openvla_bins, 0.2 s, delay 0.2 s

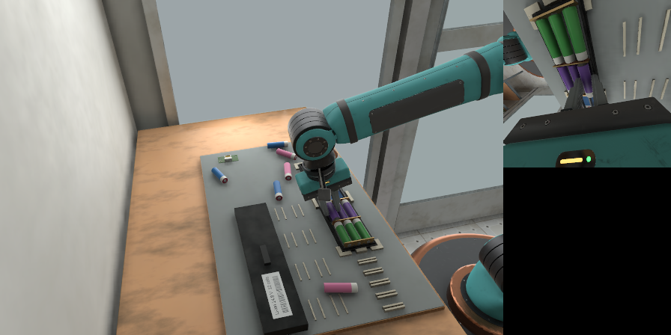R 188 95 888, 31 72 62, -93 36 5, 18. Camera 648, -6 -81 -58

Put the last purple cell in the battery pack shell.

128 128 128 128 128 128 34
